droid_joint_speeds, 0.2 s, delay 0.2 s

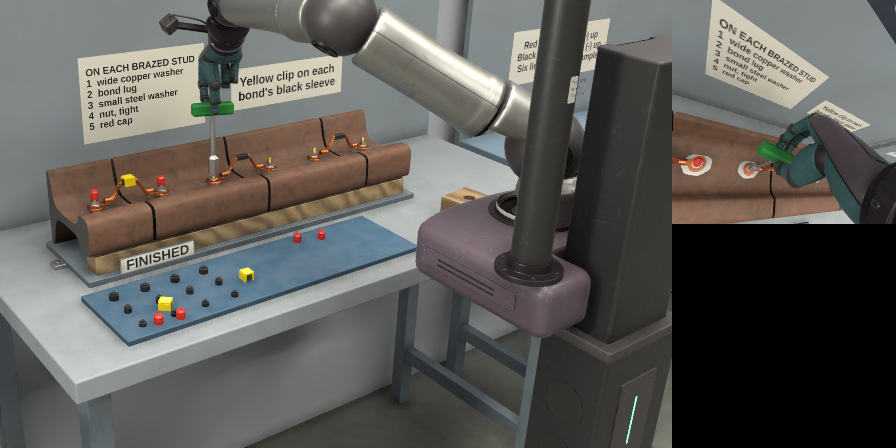R joints -56 60 -69 71 45 48 18, 685 188 1045, -1 1 -100, 94 -34 -1, 14, tips 13 33 123, 23 61 125, 5 62 125, -10 43 56, -22 42 51. Torso joints 706. Base. Camera -712 1003 1539, 71 -57 -41, -61 -79 4

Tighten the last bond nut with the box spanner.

[-0.08, -0.23, 0.14, 0.27, 0.01, -0.37, -0.58, 1.00, 0.000, 0.000, 0.000, 0.000, 0.000, 0.000, 0.000, 0.000, 0.000, 0.000, 0.000, 0.000, 0.000, 0.000, 0.000, 0.000, 0.000, 0.000, 0.00]
